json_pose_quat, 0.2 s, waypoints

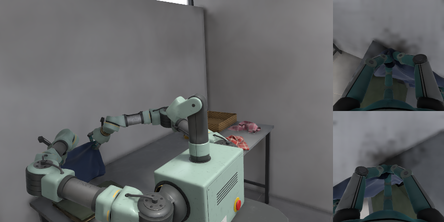R 777 -119 1039, 82 -2 -57, -51 -49 -71, 1, tips 0 -10 142, 1 -1 145, -14 5 143. L 781 123 1039, 82 -2 -57, 48 -51 71, 9, tips 0 19 144, -1 3 143, -14 -7 143. Base. Camera -343 607 1492, 61 -76 -24, -79 -61 -8
{"right": {"position": [0.777, -0.119, 1.039], "rotation": [0.227, -0.763, 0.452, -0.402], "gripper": 0.001, "thumb": [0.000, -0.010, 0.142], "index": [0.001, -0.001, 0.145], "middle": [-0.014, 0.005, 0.143]}, "left": {"position": [0.781, 0.123, 1.039], "rotation": [0.237, 0.772, 0.434, 0.399], "gripper": 0.009, "thumb": [0.000, 0.019, 0.144], "index": [-0.001, 0.003, 0.143], "middle": [-0.014, -0.007, 0.143]}, "base": [0.000, 0.000, 0.000]}

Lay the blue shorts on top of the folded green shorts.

{"right": {"position": [0.774, -0.118, 1.019], "rotation": [0.226, -0.764, 0.452, -0.402], "gripper": 0.035, "thumb": [0.000, 0.014, 0.126], "index": [-0.033, -0.019, 0.107], "middle": [0.022, -0.013, 0.114]}, "left": {"position": [0.778, 0.123, 1.020], "gripper": 0.028, "thumb": [0.000, -0.008, 0.127], "index": [-0.033, 0.019, 0.107], "middle": [0.019, 0.011, 0.115]}}
